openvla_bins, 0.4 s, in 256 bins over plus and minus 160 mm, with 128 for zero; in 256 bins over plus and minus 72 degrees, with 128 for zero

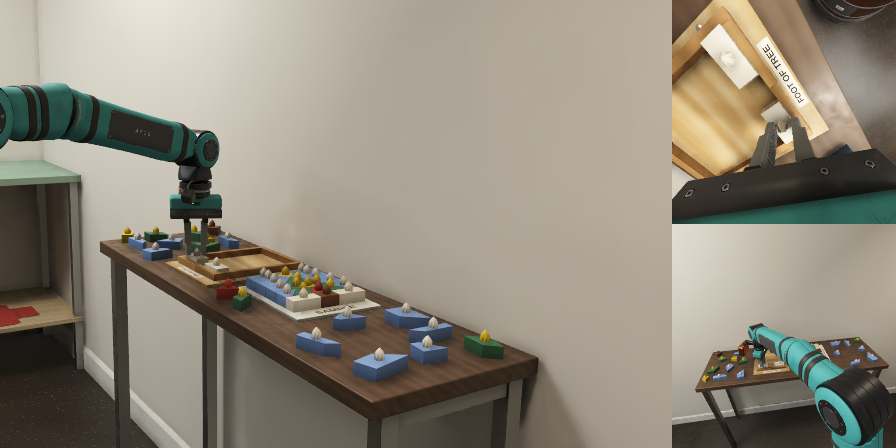R -312 56 1732, -3 98 19, -98 1 -22, 21. Camera 437, 3 -98 -19

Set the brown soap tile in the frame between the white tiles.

130 113 126 128 127 128 49
